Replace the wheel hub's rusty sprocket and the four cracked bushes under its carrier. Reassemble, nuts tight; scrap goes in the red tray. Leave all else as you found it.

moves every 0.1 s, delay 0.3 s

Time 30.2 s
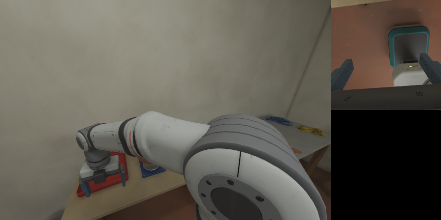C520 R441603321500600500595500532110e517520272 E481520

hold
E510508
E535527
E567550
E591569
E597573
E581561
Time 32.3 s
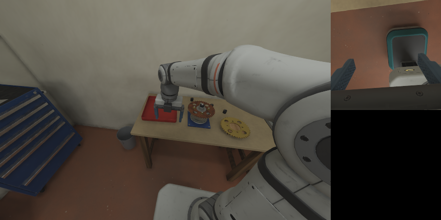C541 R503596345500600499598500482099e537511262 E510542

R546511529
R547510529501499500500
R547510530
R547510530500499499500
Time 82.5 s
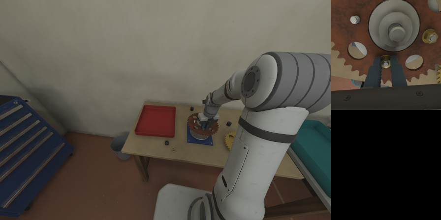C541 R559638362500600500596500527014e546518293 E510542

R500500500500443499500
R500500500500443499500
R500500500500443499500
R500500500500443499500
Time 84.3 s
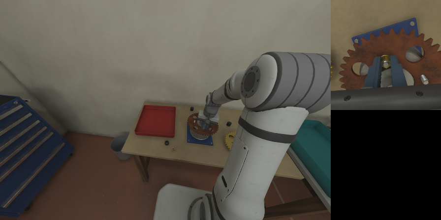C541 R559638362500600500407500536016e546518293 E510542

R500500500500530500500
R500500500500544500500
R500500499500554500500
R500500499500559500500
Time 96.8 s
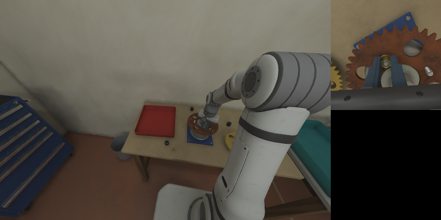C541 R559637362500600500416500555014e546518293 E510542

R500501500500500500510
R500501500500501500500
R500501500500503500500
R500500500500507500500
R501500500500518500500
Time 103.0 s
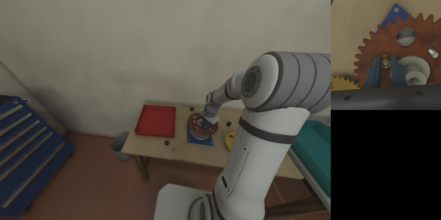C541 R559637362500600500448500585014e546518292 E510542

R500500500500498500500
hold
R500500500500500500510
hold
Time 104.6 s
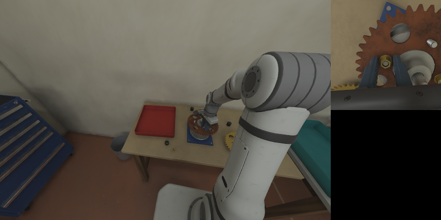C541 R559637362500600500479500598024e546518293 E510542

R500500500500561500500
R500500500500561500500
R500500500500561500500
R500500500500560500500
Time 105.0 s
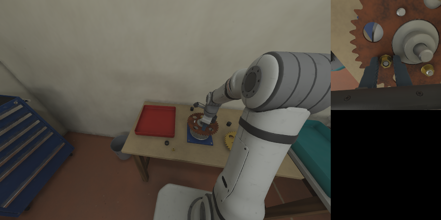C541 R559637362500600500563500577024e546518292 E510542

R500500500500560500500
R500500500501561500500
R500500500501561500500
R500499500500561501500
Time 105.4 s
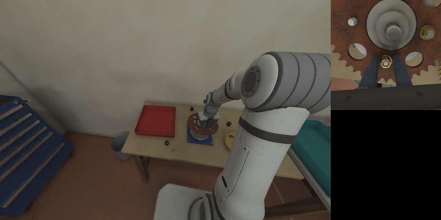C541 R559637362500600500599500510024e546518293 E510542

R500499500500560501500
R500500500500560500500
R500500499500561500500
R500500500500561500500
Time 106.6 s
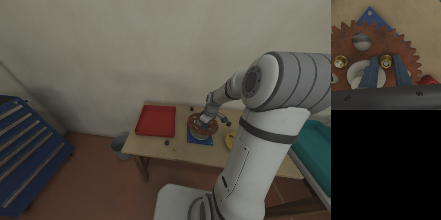C541 R559637362499600500422500437024e546518292 E510542

R500500500500498500500
R500500500500497500500
R500500500500493500500
R500500500500482500500
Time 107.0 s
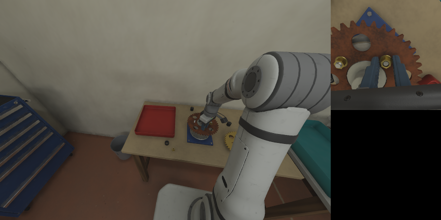C541 R559637362500600500422500437017e546518292 E510542

R500499500500470500500
R500499500500456500500
R500499500500446500500
R500499500500441499500
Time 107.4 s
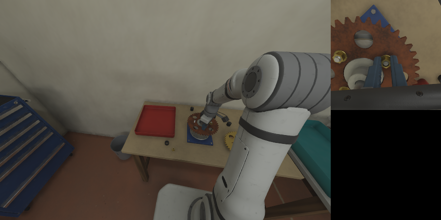C541 R559637362500600500436500423014e546518292 E510542

R500499500500439499500
R500499500500439500500
R500499500500439500500
R500499500500439499500
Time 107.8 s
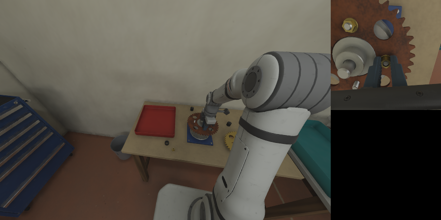C541 R559637362500600500510500401014e546518292 E510542

R500499500500440499500
R500499500500440500500
R500499500500439500500
R500499500500439499500
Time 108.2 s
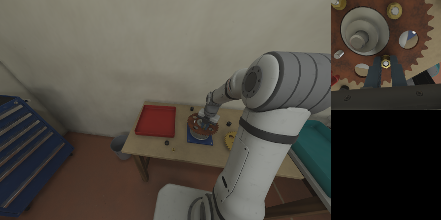C541 R559636362500600500584500446014e546518292 E510542

R500499500500439499500
R500499500500439499500
R500499500500440499500
R500499500500440499500
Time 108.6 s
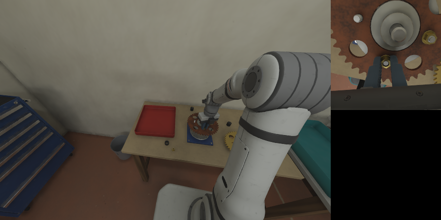C541 R559636362500600500595500532014e546518292 E510542

R500499500500439500500
R500499500500439500500
R500499500500439499500
R500499500500439500500
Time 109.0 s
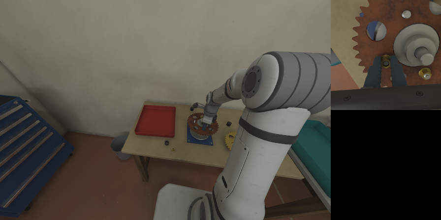C541 R559636362500600500534500594014e546518292 E510542

R500499500500439500500
R500500500500440500500
R500500500500444500500
R500498500500464500500
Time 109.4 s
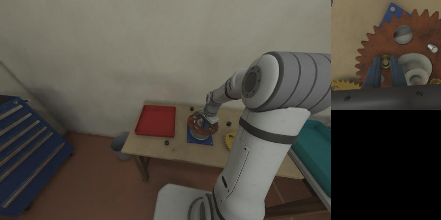C541 R559636362500600500448500585014e546518292 E510542

R500496500
hold
R500499499500500500500
hold
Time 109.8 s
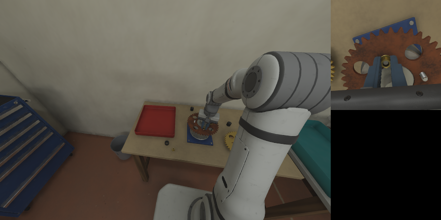C541 R559636362500600500407500537014e546518292 E510542

R500500500
R500499500500501500500
R497492500500508500500
R491486498500517500500
R479489497500530500500
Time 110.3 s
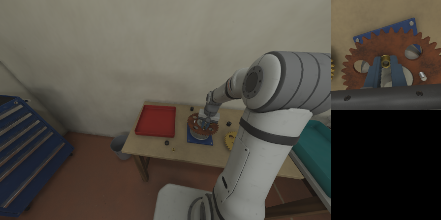C541 R559635362500600500407500536014e546518292 E510542

R468497495500541500500
R461504494500547500500
R460507494500550501500
R460509494500551501500
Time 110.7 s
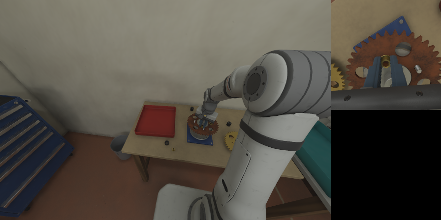C541 R555631362500600500419500558014e544517289 E510542

R460510495500551501500
R461513494500550500500
R464517494500550500500
R467523495500551501500
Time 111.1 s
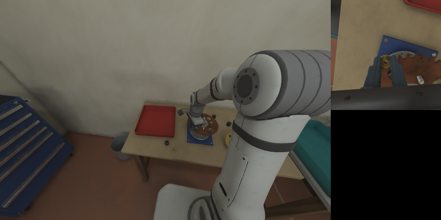C541 R536635359500600500486500599014e539516288 E510542

R470527496501551501500
R476532496500551501500
R481535497500550501500
R486538499500550501500
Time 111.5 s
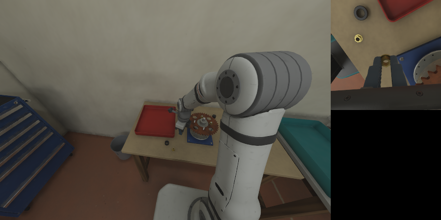C541 R521643357500600500557500582014e533518292 E510542

R491538499500549500500
R495534499500541500500
R498528499501530500500
R500519499501517500500
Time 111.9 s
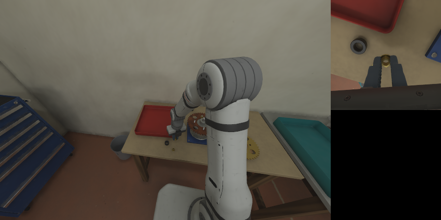C541 R514656356500600500595500531014e528523302 E510542

R500511500
R500504500
R500503500
hold
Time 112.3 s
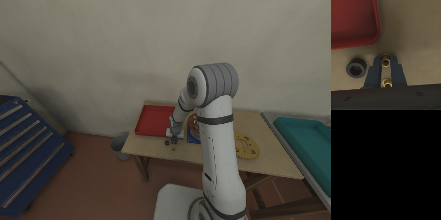C541 R512669355500600500599500485014e524529311 E510542

hold
R500500500500500500500
hold
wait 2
R500500500500500500512
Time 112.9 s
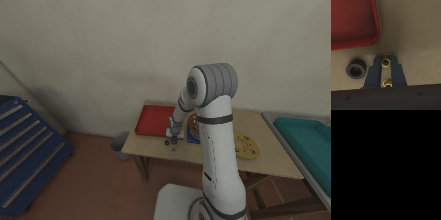C541 R512669355500600500599500484014e524529312 E510542

hold
hold
hold
hold
hold
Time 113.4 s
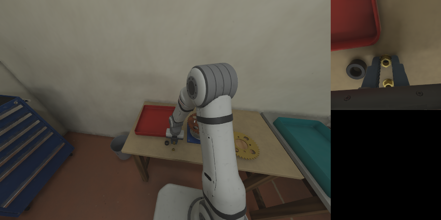C541 R512669355500600500599500484023e524529312 E510542

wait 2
R500491500500502500500
R501480500500505500500
R505467501500515501500
R511458503500526501500
R519455506500532500500
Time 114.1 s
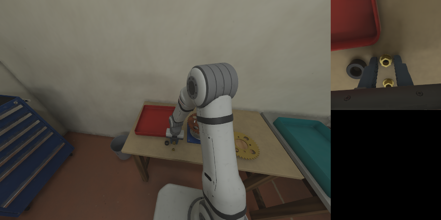C541 R512668355500600500599500483026e524528310 E510542

R527457507499534500500
R533462510499534500500
R537466511500534500500
R540470512500533500500
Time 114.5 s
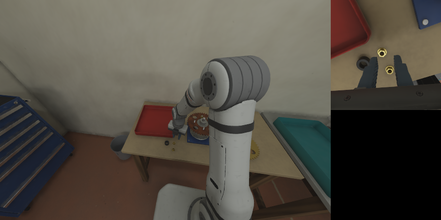C541 R515654356500600501591501458026e530521299 E510542

R543472512500533500500
R545474513500534499500
R545476513500534499500
R545478514500533500500
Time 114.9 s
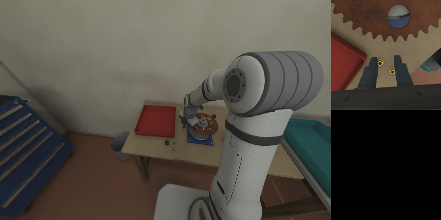C541 R530638361499600500558500419026e537517291 E510542

R546481514500533500500
R547488514500533499500
R546497513500532499500
R538513511500530500500
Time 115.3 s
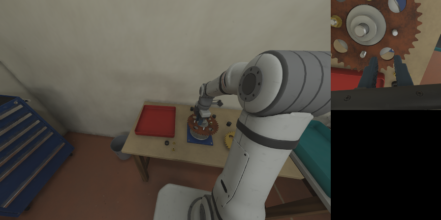C541 R549627366500600500512500401026e543517289 E510542

R528525509500527500500
R515531505500523499500
R506529502500518499500
R502522500500510500500
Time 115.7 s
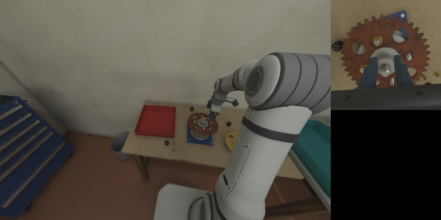C541 R569623372500600500464500407026e550519295 E510542

R501515500
R500507500
R499502500
hold
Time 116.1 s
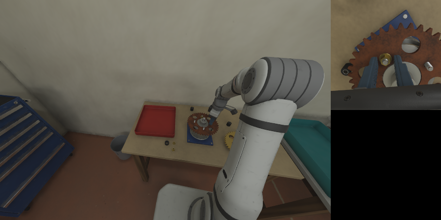C541 R575637374500600500437499423026e553523302 E510542

hold
R500500500500500500474
hold
hold
hold
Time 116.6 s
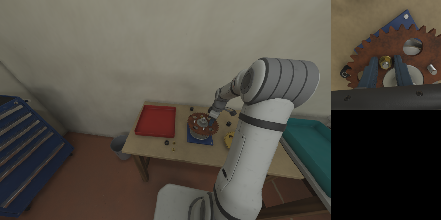C541 R574638374500600500436499423026e553524303 E510542

hold
hold
R499500500500487500500
R499500500500463500500
R500500500500446500500
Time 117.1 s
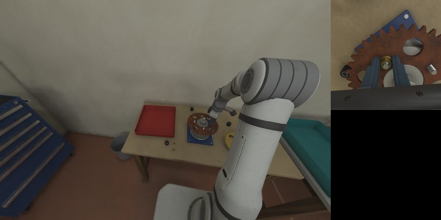C541 R575638374500600500437500423020e553524303 E510542

R500500500500440500500
R500500500500440500500
R500500500500440500500
R500500500500439500500
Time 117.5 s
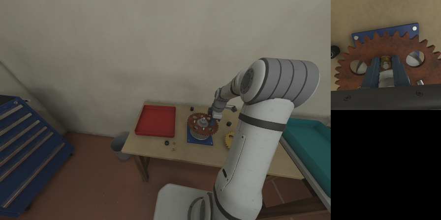C541 R574638374500600500489500401019e553524303 E510542

R500500499500439499500
R500500499500439499500
R500500499500439500500
R500500499499440500500
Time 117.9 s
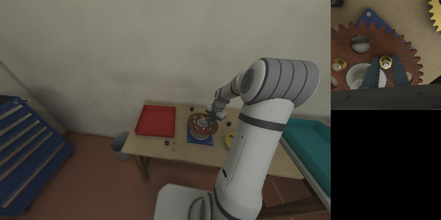C541 R574638374500600500562500422019e553524303 E510542

R500500499499440499500
R500500499500439499500
R500500499500439499500
R500500499499440499500
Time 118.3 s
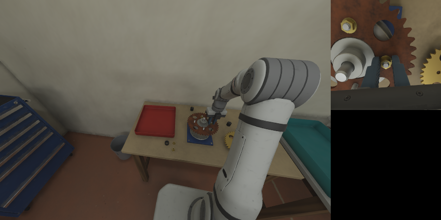C541 R574638374500600500599500510019e553524303 E510542

R500500500499440499500
R500500500500439500500
R500500500500439500500
R500500500500439500500
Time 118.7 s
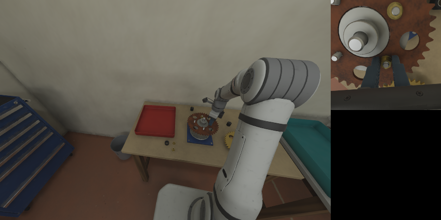C541 R574638374500600500554500584019e553524303 E510542

R500500500500439500500
R500500500500440500500
R500500500500440499500
R500500500500453499500
